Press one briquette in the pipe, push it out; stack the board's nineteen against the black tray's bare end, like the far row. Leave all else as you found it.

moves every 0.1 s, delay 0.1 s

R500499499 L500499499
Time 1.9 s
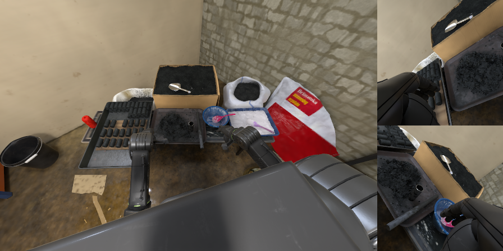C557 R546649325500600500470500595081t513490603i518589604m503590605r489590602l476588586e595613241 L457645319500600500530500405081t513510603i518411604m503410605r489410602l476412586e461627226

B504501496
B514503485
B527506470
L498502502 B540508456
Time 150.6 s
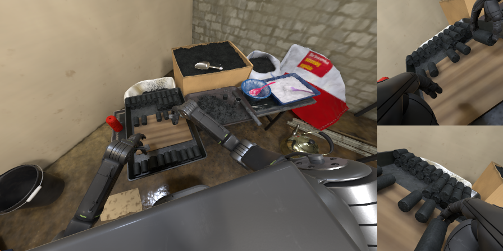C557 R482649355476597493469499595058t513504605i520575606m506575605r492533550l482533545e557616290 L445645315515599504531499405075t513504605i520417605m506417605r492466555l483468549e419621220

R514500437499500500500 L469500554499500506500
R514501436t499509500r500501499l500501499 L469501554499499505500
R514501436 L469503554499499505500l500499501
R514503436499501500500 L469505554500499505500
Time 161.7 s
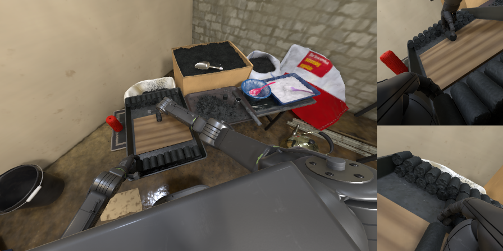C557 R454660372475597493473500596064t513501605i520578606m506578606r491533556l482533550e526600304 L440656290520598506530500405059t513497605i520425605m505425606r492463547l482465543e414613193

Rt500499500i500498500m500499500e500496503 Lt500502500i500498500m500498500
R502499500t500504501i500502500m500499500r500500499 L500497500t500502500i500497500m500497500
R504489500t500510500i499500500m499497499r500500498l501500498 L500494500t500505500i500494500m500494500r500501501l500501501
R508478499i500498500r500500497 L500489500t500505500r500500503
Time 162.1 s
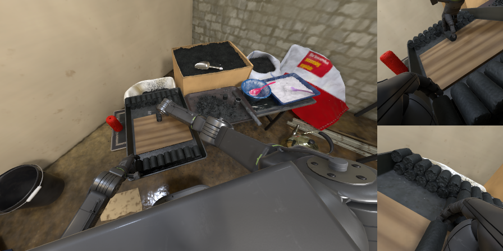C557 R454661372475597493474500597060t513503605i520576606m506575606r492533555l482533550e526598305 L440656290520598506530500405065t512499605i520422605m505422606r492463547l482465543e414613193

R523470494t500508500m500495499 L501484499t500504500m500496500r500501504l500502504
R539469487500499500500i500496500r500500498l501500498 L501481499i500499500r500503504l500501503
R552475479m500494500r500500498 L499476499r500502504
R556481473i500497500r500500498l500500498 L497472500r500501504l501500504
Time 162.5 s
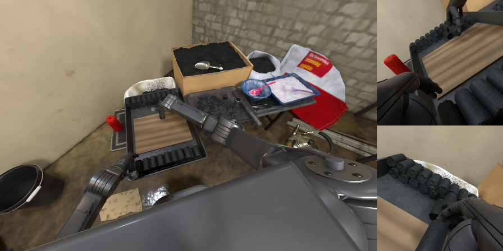C557 R463651370475597494474500597058t513504605i520576606m505575605r492533552l483533547e538602306 L440650290520598506530500405074t512504605i520417605m505417606r492466552l481467546e413613194

R556488467500499499500t500508500m500495500r500500498l500500498 L493470500
R555492464 L490471501l501501502
R553496460500498498500r500500498l500501498 L485473501500500499500r500500501l500500501
R550498457 L480476501
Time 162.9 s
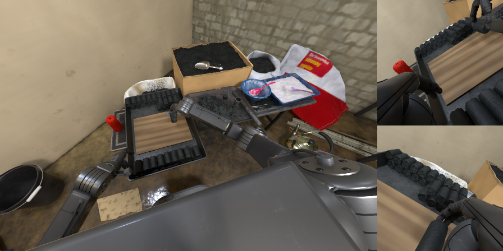C557 R482647359476597494473499596058t513504605i520575606m505575605r492533550l482533545e561607301 L437640290520598506530500405075t512504605i520417605m505417606r492466555l482467549e409611195

R546499453e555498474 L475483501500500499500
R542500449499499499500r500501499l500501499e552495473 L472489502501500499500
R536501445500498498500 L470494502501500498500
R530502442 L469497502501500498500
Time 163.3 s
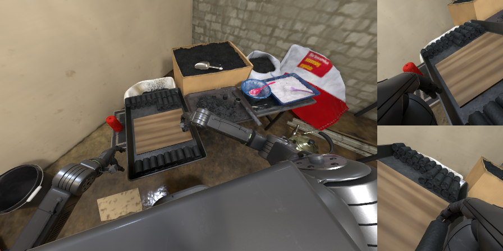C557 R499647340478597494472499596058t513504605i520575606m505575605r492534548l482535543e585607290 L427635291522597507530500405075t512504605i520417605m505417606r492466555l482467550e401604195

R524504439 L469499502501500498500
R521507439499499499500r500501499 L469501502
R518512444499499499500 L472503501
R515516453 L477504501500500499500
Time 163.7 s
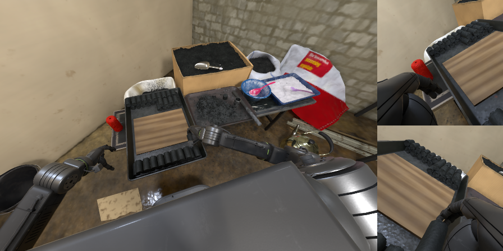C557 R507649320479598494470500596058t513504605i520575606m505575605r492535548l482535543e596607279 L417635292524597507530500405075t512504605i520417605m505417606r492466555l482467550e396598193

R509519469e511500482 L483506500
R504519484e504501491 L489508500
R501514495r499501499
hold
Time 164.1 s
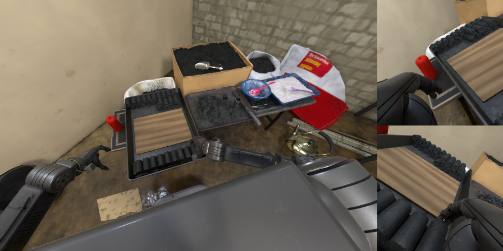C557 R509655312480598494470500595058t513504605i520575606m505575605r492535547l482535543e599606274 L412637292525597507530499405075t512504605i520417605m505417606r492466555l482467550e395596192

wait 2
R501500500t500506500i500498500m500496500
R501501500t500502500i500499500m500499500
R501500500t500499500i500501500m500501500
Rt500499500i500502500
R500498500t500498500i500502500m500502500
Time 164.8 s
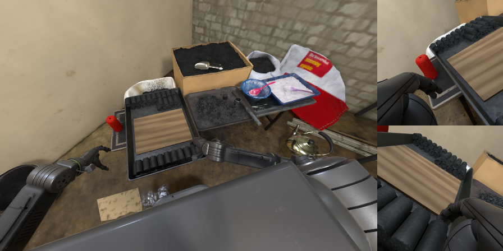C557 R509656312480598493470500595061t513503605i520576605m506576605r491536547l482535543e599607274 L412637292525597507530500405075t512504605i520417605m505417606r492466555l482467550e395596192

R500497500t500498500i500503500m500503500
R500490500t500495500i500505500m500507500r500499501l500500501
R501483500t500495500r501498503l501498502
R506472503t500496500i500503500r500499505l500498504
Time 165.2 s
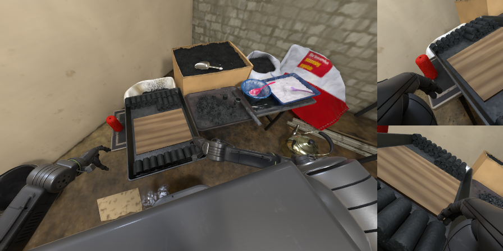C557 R509654312480598493470500595070t513499605i520581606m506581605r491535548l482535543e599606274 L412637292525597507530500405075t512504605i520417605m505417606r492466555l482467550e395596192

R513466508l500499503
R524468518500500501500t500499500r500500502
R534476526500500502500r500500502l501500501
R541482531499500503500l501500501
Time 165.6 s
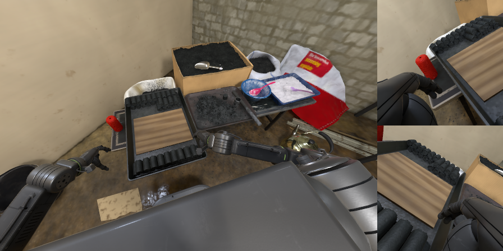C557 R515644316479598493470500595075t513496605i520583606m506583605r492534552l482533547e603601277 L412637292525597507530500405075t512504605i520417605m505417606r492466555l482467550e395596192

R542485532499500503500r500500502l500500501
R538487529r500500502l500500501
R531489524500500502500l500500501
R519493514r500500502l500500501
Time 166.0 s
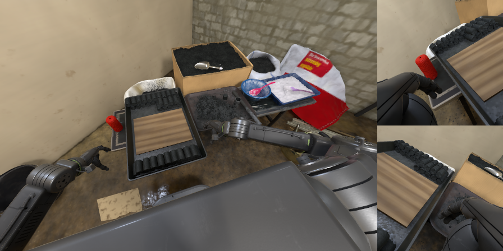C557 R528639327476597492470500595075t513496605i520583606m506583605r492534554l482533548e614585279 L412637292525597507530500405075t512504605i520417605m505417606r492466555l482467550e395596192

R509496506r500500501l500500501
hold
Rl501500501
hold
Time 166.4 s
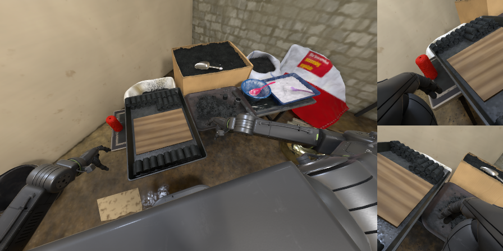C557 R532637330475597492470500595075t513496605i520583606m506583605r492534555l482533549e617579280 L412637292525597507530500405075t512504605i520417605m505417606r492466555l482467550e395596192

hold
hold
hold
hold
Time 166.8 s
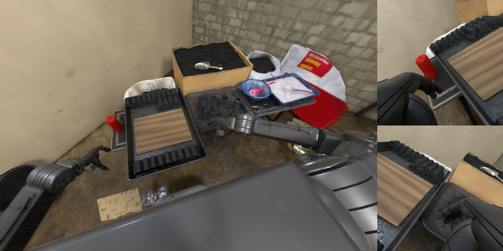C557 R532638330475597492470500595075t513496605i520583606m506583605r492534556l482533550e617579280 L412637292525597507530500405075t512504605i520417605m505417606r492466555l482467550e395596192

hold
hold
hold
hold
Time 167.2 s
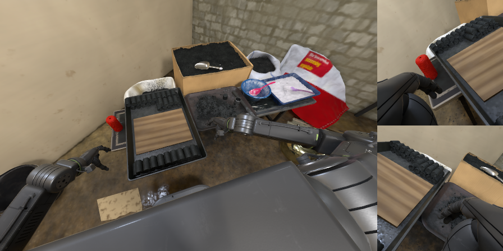C557 R532638330475597492470500595075t513496605i520583606m506583605r492534556l482533550e617579280 L412637292525597507530500405075t512504605i520417605m505417606r492466555l482467550e395596192

done
